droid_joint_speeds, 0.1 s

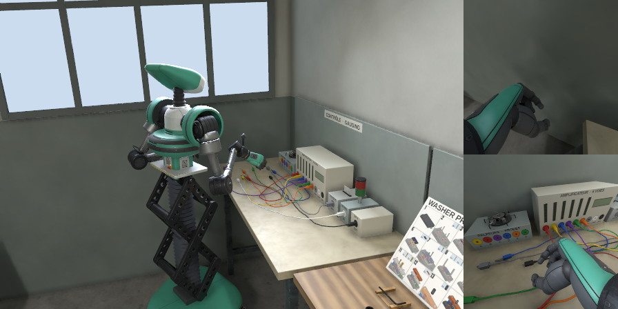R joints 4 12 -36 118 -28 -80 105, 465 -73 101, 51 36 -78, 57 -82 -1, 13, tips 16 26 123, 16 64 124, 6 43 74, -10 40 66, -22 39 59. L joints -36 13 0 144 -37 -91 122, 281 365 100, 57 15 -81, 27 -96 2, 13, tips 15 -27 125, 15 -66 125, 6 -43 74, -10 -40 66, -22 -39 60. Torso joints 362. Base. Camera -903 -1725 850, 55 78 -30, 81 -59 -5

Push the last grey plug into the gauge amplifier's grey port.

[0.58, -0.02, -0.06, -0.67, 0.62, 0.61, -0.35, 1.00, 0.010, 0.145, -0.034, 0.017, -0.132, -0.044, 0.001, -0.001, -0.020, 0.000, -0.001, -0.017, 0.004, -0.001, -0.009, -0.01, 0.00, 0.01, 0.01, 0.01, 0.01, 0.00, 0.87, 0.000, 0.000, 0.000, 0.000, 0.000, 0.000, 0.000, 0.000, 0.000, 0.000, 0.000, 0.000, 0.000, 0.000, 0.000, -0.001, 0.000, 0.000, 0.00]
